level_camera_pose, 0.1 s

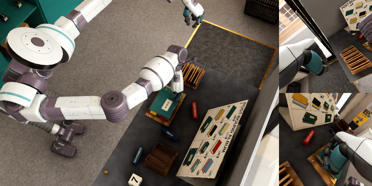R 186 1463 804, 0 100 0, -9 0 -100, 3, tips 23 41 133, 28 72 136, 8 56 79. L 269 1249 1128, -1 100 -1, -87 0 49, 2, tips 21 -41 153, 24 -74 155, 9 -54 92. Base. Camera 2372, -1 87 49, 100 1 0
R546866451500600500491500400003t500500500i500500500m500500500 L567812532499600499413500549002t500500500i500500500m500500500 B500500500

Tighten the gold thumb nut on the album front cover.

R547866451500600500496500400000t501502500i500498499m500500501 Lt500501501
